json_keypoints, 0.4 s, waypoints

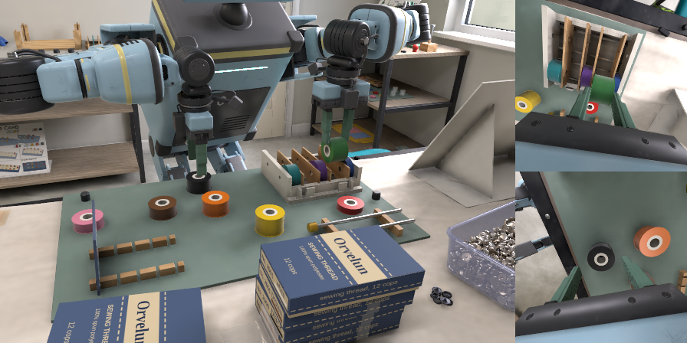R 367 -194 72, 0 0 -100, 99 -16 0, 74. L 489 85 127, 0 0 -100, 15 99 0, 38. Base. Camera 1150 -496 454, -78 45 -44, 49 87 2
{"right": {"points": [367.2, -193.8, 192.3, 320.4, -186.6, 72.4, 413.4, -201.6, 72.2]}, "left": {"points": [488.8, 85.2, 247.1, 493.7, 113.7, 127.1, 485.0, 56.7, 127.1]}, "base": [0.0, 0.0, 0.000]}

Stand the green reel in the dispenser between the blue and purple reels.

{"right": {"points": [367.3, -192.9, 171.5, 320.3, -185.6, 51.7, 413.4, -200.5, 51.4]}, "left": {"points": [487.4, 86.7, 239.6, 491.4, 111.2, 119.4, 483.5, 60.0, 119.8]}, "base": [0.0, -0.1, 0.000]}
